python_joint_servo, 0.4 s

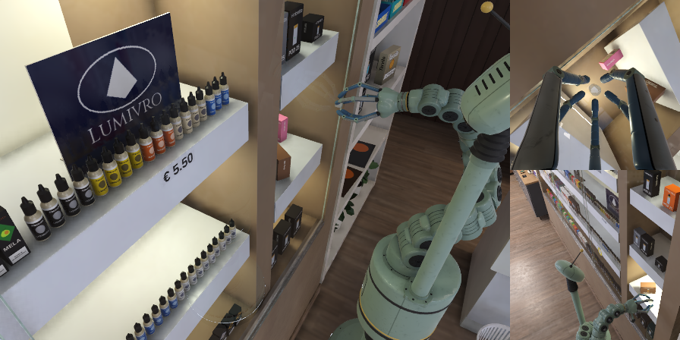R joints -23 -20 33 25 -90 27 -64, 403 -161 1422, 94 -3 -34, 4 100 3, 41, tips 0 -27 192, 26 -8 192, 16 22 192, -16 22 192, -26 -8 192. Torso joints 107. Camera 73 967 2046, 40 -67 -63, -86 -52 0
arm.servo_j([-0.400, -0.341, 0.570, 0.442, -1.579, 0.469, -1.115])
arm.gripper.move(0.041)
arm.move_thumb(0.000, -0.027, 0.192)
arm.move_index(0.026, -0.008, 0.192)
arm.move_middle(0.016, 0.022, 0.192)
arm.move_ring(-0.016, 0.022, 0.192)
arm.move_little(-0.026, -0.008, 0.192)
torso.move(0.107)

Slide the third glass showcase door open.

arm.servo_j([-0.398, -0.338, 0.571, 0.441, -1.581, 0.467, -1.116])
arm.gripper.move(0.030)
arm.move_thumb(0.000, -0.020, 0.192)
arm.move_index(0.019, -0.006, 0.192)
arm.move_middle(0.012, 0.016, 0.192)
arm.move_ring(-0.012, 0.016, 0.192)
arm.move_little(-0.019, -0.006, 0.192)
